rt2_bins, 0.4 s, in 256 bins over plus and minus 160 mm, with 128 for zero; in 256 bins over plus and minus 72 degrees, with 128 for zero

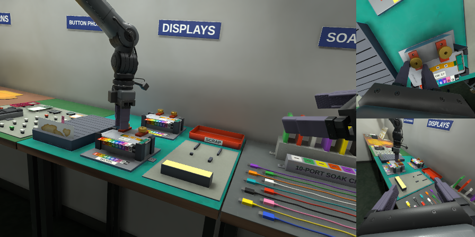R 173 -88 250, 69 68 -26, 72 -58 38, 94. L 395 409 82, 0 0 -100, -61 -79 0, 33. Base. Camera -270 28 316, 93 26 -25, 29 -95 10

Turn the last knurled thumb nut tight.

0 128 128 128 128 128 128 0 132 124 128 128 128 128 165 128 128 128
